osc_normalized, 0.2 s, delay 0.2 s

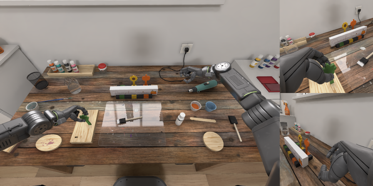R 642 -244 923, -10 59 -80, 88 43 20, 12, tips 15 22 91, 15 57 91, 5 37 62, -8 34 55, -18 33 50. L 420 279 874, 1 -49 -87, -100 0 -1, 22, tips 12 -23 105, 20 -57 105, 5 -57 105, -9 -34 55, -18 -32 50. Base. Head 0 52. Camera 129 1 1440, 62 0 -79, 0 -100 0

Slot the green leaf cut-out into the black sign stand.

[0.000, 0.000, 0.000, 0.000, 0.000, 0.000, 0.68, 0.000, 0.000, 0.000, 0.000, 0.000, 0.000, 0.000, 0.000, 0.000, 0.000, 0.000, 0.000, 0.000, 0.000, 0.000, 0.000, 0.000, 0.000, 0.000, 0.000, 0.000, 0.61, 0.001, -0.016, 0.000, 0.000, 0.018, 0.000, 0.000, 0.013, 0.000, 0.000, 0.000, 0.000, 0.000, 0.000, 0.000, 0.000, 0.000, 0.000, 0.000, 0.000]
